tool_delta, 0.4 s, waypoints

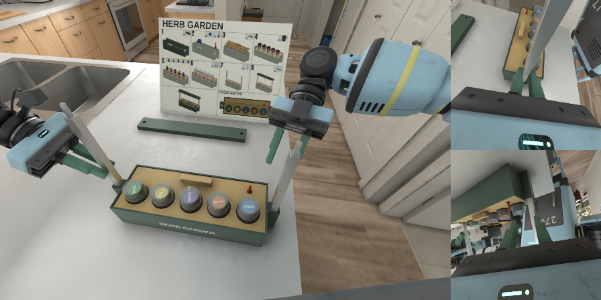R 109 289 238, -40 51 -76, 88 -1 -47, 34. L -241 305 234, 80 58 -13, -17 0 -99, 13. Base. Head -6 47. Camera 1341, 0 73 68, 100 0 0

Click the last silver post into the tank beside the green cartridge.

R500500500 L481500513500500500487 B500500500
